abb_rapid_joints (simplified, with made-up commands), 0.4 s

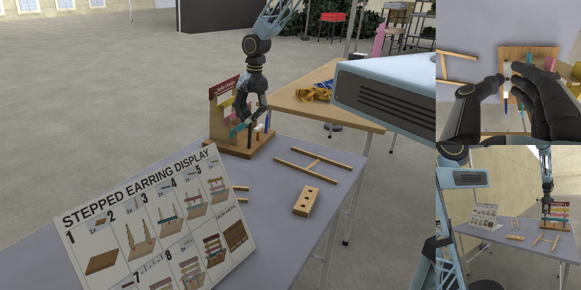R joints 11 65 19 86 -31 32 -10, 806 21 170, 3 2 -100, 84 54 4, 11, tips 0 -20 175, 30 13 178, 0 15 178, -30 16 178. Torso joints 795. Base. Camera -296 690 662, 81 -39 -44, -43 -90 1
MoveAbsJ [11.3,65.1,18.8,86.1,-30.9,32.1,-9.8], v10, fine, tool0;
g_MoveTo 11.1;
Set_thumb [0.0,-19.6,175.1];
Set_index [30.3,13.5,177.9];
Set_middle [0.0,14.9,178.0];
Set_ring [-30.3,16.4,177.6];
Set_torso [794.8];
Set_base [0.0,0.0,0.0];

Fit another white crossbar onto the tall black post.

MoveAbsJ [11.4,65.9,18.7,85.7,-30.6,32.1,-9.8], v30, fine, tool0;
g_MoveTo 0.0;
Set_thumb [0.0,1.1,165.7];
Set_index [30.3,1.8,173.6];
Set_middle [0.0,2.1,173.1];
Set_ring [-30.3,6.1,173.8];
